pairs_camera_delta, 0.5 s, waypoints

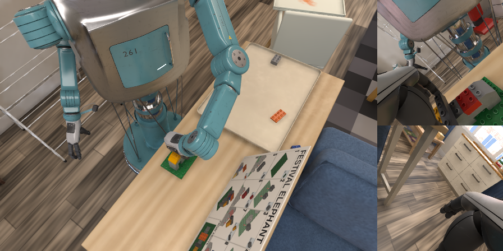R -457 83 1088, 3 51 86, -17 85 -50, 96, tips 15 -12 123, 21 106 124, 4 106 125. L -37 88 873, 3 50 86, 83 47 -30, 39, tips 15 -9 124, 15 -81 125, 6 -45 63. Base. Camera 1658, -3 -51 -86

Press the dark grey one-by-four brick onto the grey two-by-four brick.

R: position x=+0 y=+0 z=+0 thumb thumb_x=+0 thumb_y=+0 thumb_z=+0 index index_x=+0 index_y=+0 index_z=+0 middle middle_x=+0 middle_y=+0 middle_z=+0 | L: position x=+0 y=+6 z=+9 grip=-15 thumb thumb_x=+1 thumb_y=-22 thumb_z=-3 index index_x=+3 index_y=+22 index_z=-3 | base forward=+0 left=+0 turn_left=+0.0
